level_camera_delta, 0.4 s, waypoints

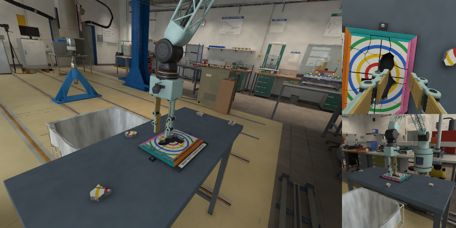R -8 342 645, 0 100 0, -79 -1 61, 51. Camera 1258, 4 37 93, 100 -9 0

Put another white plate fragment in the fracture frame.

R415491517499552500500
